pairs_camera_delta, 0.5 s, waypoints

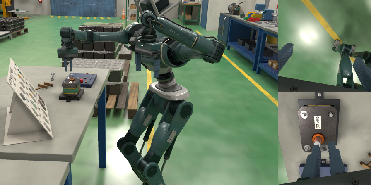R -403 -133 1755, -3 94 33, -98 4 -20, 15. L 32 -87 1250, -2 95 32, -58 -27 77, 110. Base. Camera 623, 3 -94 -33

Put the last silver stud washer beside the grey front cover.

R: position x=-15 y=+39 z=-39 rotation rx=-0.3 ry=-1.9 rz=-0.2 grip=-1 | L: position x=+0 y=+0 z=+0 | base forward=+0 left=+0 turn_left=+0.0
